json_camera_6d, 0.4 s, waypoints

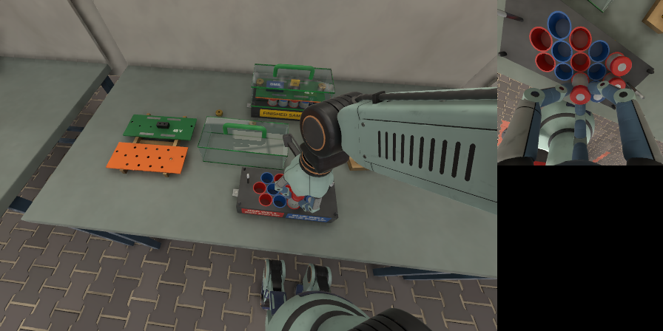R 121 73 487, 1 51 86, 99 9 -6, 26, tips 0 -21 146, 19 11 146, -17 10 146. Base. Camera 1417, 0 -51 -86
{"arm": {"position": [0.121, 0.073, 0.487], "rotation": [0.112, -0.854, 0.508, 0.994, 0.093, -0.063], "gripper": 0.026, "thumb": [0.000, -0.021, 0.146], "index": [0.019, 0.011, 0.146], "middle": [-0.017, 0.010, 0.146]}, "base": [0.000, 0.000, 0.000]}

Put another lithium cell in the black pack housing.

{"arm": {"position": [0.121, 0.078, 0.495], "rotation": [0.112, -0.855, 0.507, 0.994, 0.093, -0.063], "gripper": 0.011, "thumb": [0.000, -0.006, 0.140], "index": [-0.002, -0.001, 0.136], "middle": [0.002, 0.001, 0.135]}, "base": [0.000, 0.000, 0.000]}
